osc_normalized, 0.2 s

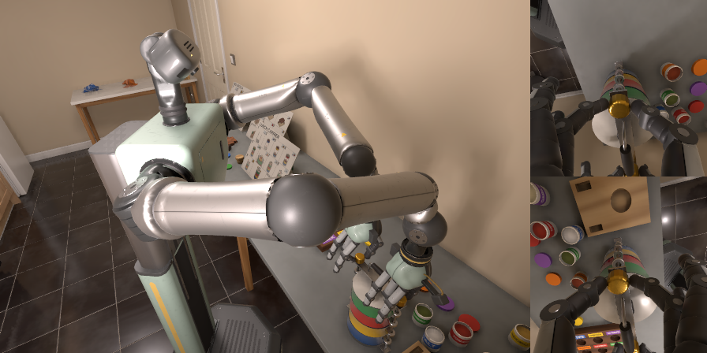R 615 -201 1024, -1 0 -100, -89 -46 0, 26, tips 0 -23 145, 23 78 145, 0 20 146, -23 78 145. L 536 -78 1024, 0 -1 -100, 94 33 0, 26, tips 0 24 145, 23 -78 146, 0 -19 146, -23 -77 145. Base. Camera 393 -649 1665, -15 82 -55, 99 13 -7

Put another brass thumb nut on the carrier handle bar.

[0.002, -0.002, 0.004, -0.001, 0.004, 0.641, 0.57, 0.000, 0.000, 0.000, 0.000, 0.000, 0.000, 0.000, 0.000, 0.000, 0.000, 0.000, 0.000, 0.000, -0.007, -0.001, -0.004, 0.012, 0.634, 0.57, 0.000, 0.000, 0.000, 0.000, 0.000, 0.000, 0.000, -0.008, -0.001, 0.000, 0.000, 0.000, 0.000, 0.000, 0.000]
